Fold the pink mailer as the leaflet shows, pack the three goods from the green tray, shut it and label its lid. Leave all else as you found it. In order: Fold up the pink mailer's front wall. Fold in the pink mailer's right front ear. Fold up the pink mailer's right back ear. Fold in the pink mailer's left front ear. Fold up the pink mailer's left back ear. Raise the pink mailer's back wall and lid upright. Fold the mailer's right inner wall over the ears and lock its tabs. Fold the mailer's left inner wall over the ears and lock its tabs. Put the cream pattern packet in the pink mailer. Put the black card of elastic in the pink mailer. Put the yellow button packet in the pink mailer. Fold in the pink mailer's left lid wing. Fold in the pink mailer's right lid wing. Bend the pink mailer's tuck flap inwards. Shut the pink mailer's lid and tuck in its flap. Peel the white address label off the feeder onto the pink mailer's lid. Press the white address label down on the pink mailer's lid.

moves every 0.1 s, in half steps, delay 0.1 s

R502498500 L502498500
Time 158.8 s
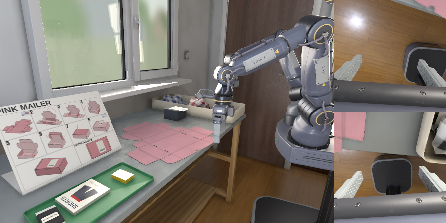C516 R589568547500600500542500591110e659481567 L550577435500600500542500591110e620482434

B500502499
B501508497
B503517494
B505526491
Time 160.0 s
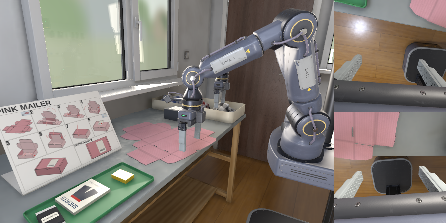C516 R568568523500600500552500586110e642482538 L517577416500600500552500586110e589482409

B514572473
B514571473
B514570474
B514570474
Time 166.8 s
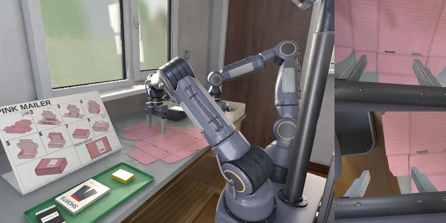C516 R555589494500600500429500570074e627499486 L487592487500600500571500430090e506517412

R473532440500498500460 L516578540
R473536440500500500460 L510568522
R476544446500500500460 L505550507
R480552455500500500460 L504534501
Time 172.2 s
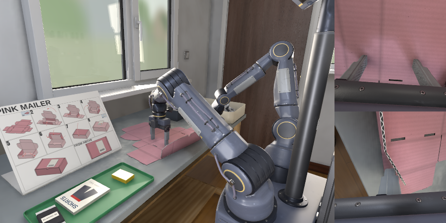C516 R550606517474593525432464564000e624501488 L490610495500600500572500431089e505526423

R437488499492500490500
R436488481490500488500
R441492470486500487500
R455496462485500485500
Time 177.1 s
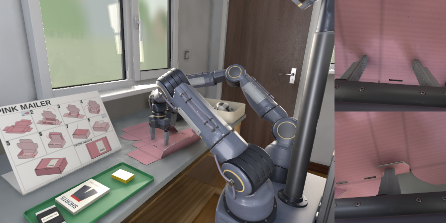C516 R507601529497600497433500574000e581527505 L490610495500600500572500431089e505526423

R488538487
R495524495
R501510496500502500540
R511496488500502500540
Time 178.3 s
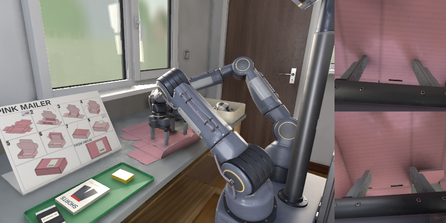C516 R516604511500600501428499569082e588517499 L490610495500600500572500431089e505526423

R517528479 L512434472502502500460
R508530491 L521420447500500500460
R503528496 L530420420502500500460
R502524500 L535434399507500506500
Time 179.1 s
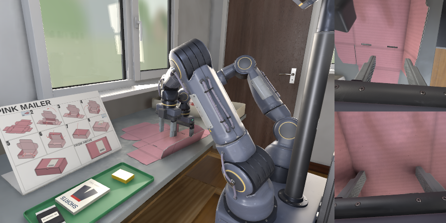C516 R520610506500600500428500569098e589516499 L500588467491599509571512431050e516503389

L535518387518498520460
L508558432518498520470
L481592482516500520500
L473596511510500510500
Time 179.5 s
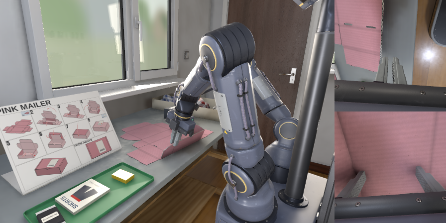C516 R520610506500600500428500569098e589516499 L506592445476594523569533435001e531498366

L478576520
L485544515500500500500
hold
hold
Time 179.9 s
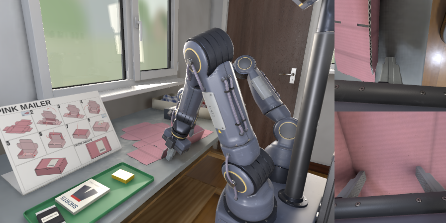C516 R520610506500600500428500569098e589516499 L501608448472592527567539437000e523500377

hold
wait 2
L500500502
hold
L500500502
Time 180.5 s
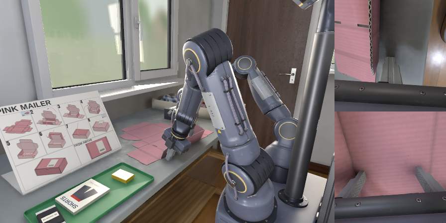C516 R520610506500600500428500569098e589516499 L501608448472592527567539437000e523500377

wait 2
L490500510
L478500520
L469496524
L466490528498500498500
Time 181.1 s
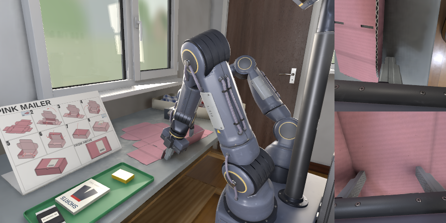C516 R520610506500600500428500569098e589516499 L499608451472592527567539437000e521500379

L468488536495500495500
L470488547493500494500
L482488558491500492500
L495488564492500490500
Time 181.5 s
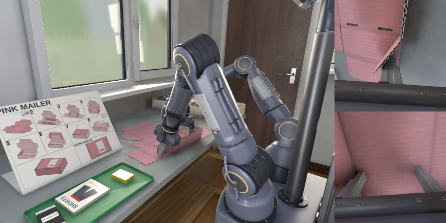C516 R520610506500600500428500569098e589516499 L492606458475594524568535436000e516503384

L514490564490500488500
L527492560488500487500
L537496550485500485500
L542500537483500482500
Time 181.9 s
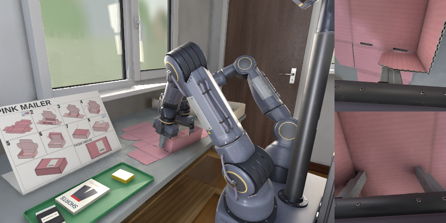C516 R520610506500600500428500569098e589516499 L493604471483597516571524433000e511507395

L546506524483500482500
L552508515483500482500
L548510506486500487500
L543512499492500490500
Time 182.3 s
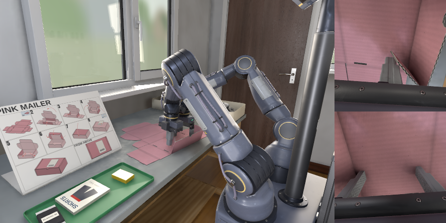C516 R520610506500600500428500569098e589516499 L503605477496600504573506431000e509512405

L532512494
L518508493
L507502495
L500498502
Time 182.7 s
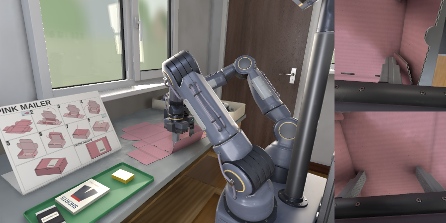C516 R520610506500600500428500569098e589516499 L510607476500600500573500431000e509512407

L476490518500492500500
L450480535500482500500
L415478536500474500500
L389482525500470500500e469532514
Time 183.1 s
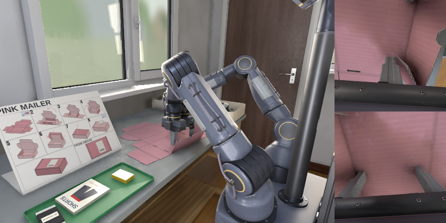C516 R520610506500600500428500569098e589516499 L505605480500600500577500436000e509514409

L371488504500466500500
L368496488500466500500
L367502479500466500500
L376508479500466500500
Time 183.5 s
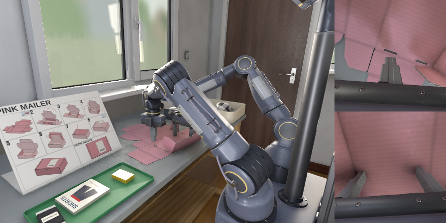C516 R520610506500600500428500569098e589516499 L480602482500600500589500455000e502520410

L404526483500470502500
L439540490500478502500
L472530496
hold
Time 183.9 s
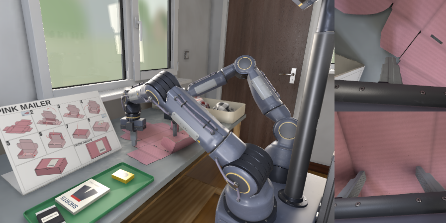C516 R520610506500600500428500569098e589516499 L459607478500600500597500475000e496528412

hold
hold
hold
hold
L502500500500498500500
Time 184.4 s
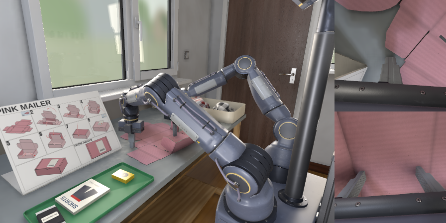C516 R520610506500600500428500569098e589516499 L458609478500600500597500476000e495529413

L504500499
hold
hold
L500498500
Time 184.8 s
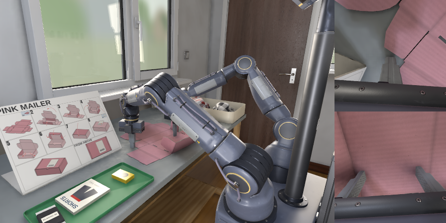C516 R520610506500600500428500569098e589516499 L458609478500600500597500477000e495529412

hold
L502504500
L504512503
L507512507
L512506511
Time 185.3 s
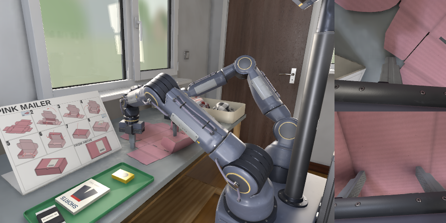C516 R520610506500600500428500569098e589516499 L458610478500600500597500477000e495529413

L514496513505502495500
L512484511513502486500
L512474511520500482500
L514468513522500480500
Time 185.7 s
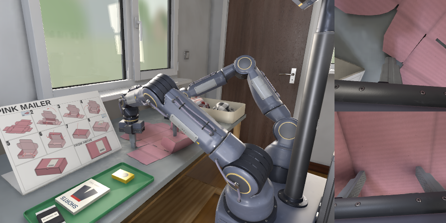C516 R520610506500600500428500569098e589516499 L459609479505600505597496477000e494529412

L517466516522500480500
L522466521518502483500
L529466528512508490500
L536472536509518498500
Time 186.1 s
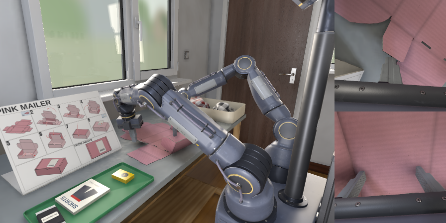C516 R520610506500600500428500569098e589516499 L461601481516597517596488475000e492529406

L543478541503524505500
R502500500 L487504485498492502500
hold
hold
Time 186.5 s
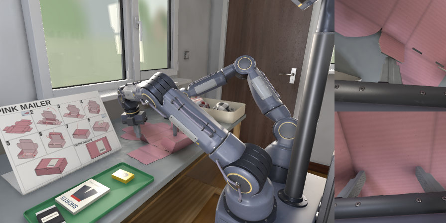C516 R520610506500600500428500569098e589516499 L463600483516597518596489473000e493528408

hold
hold
hold
R502510498 L506504501500498498500
R502518498 L511504506501498496500
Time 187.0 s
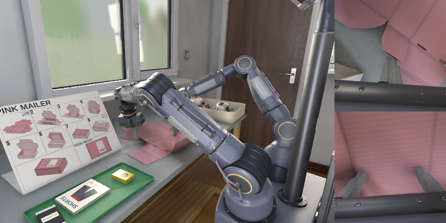C516 R520610506500600500428500569098e590516499 L462600483516597518596489473000e493528406

R502520498 L519496516502508498500
L527482528504520503500
L536478536500526510500
L537482538495528515500
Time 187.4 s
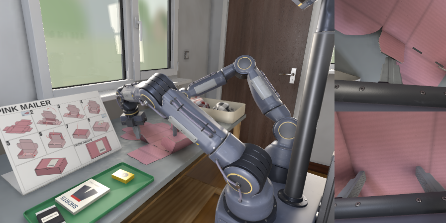C516 R520610506500600500428500569098e589516499 L466599486518597519594489467000e493528408

L541492539491530516500
L538502536491528516500
L536512536491528514500
L534520533489528514500
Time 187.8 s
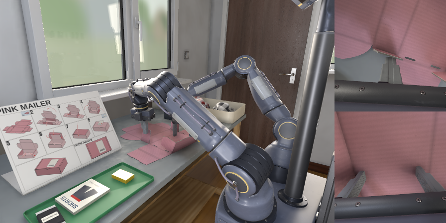C516 R520610506500600500428500569098e589516499 L474597494510599510586497449000e498528417

L531530529487528514500
L524536523489526512540
L517540516494518509540
L510538510499506504540
